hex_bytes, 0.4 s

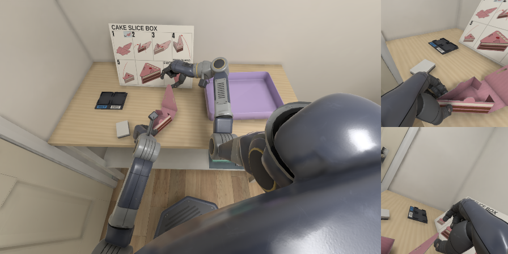R -101 476 539, -63 77 5, -72 -62 31, 26, tips 15 18 124, 15 75 125, 6 43 74, -9 41 66, -21 39 59. L -170 598 356, 31 78 54, 92 -9 -39, 17, tips 16 -33 124, 21 -67 126, 4 -64 125, -13 -60 121, -27 -62 109. Base. Camera 633, 0 85 53, 100 0 0

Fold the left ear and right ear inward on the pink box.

800800800800800800BB3800800800800800800800800800800800800800800800800800800800800800BFD8068378078017C08038007C88038007D58017FF7D2800800800800
